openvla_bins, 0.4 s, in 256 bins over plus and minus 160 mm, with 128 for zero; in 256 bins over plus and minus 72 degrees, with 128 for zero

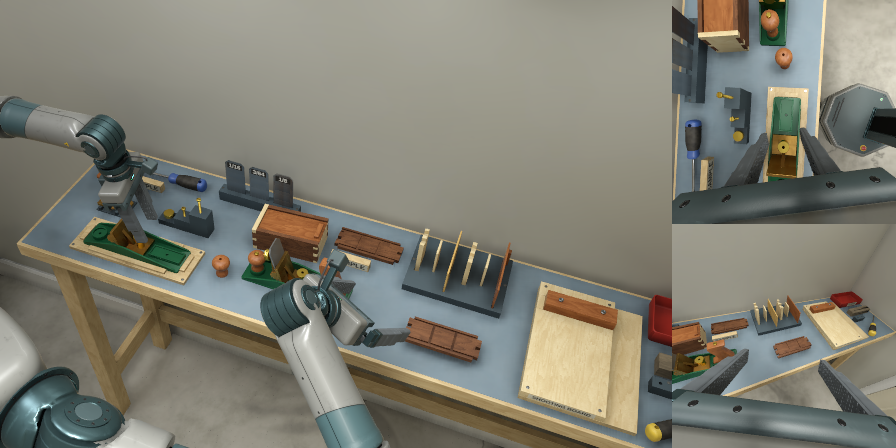R 69 154 1194, 52 12 84, 67 55 -49, 128. L -424 5 1492, 13 67 73, -14 74 -66, 58. Base. Camera 1200, 4 -69 -72

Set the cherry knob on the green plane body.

128 128 128 128 128 128 255 158 143 124 129 138 104 115 128 128 128
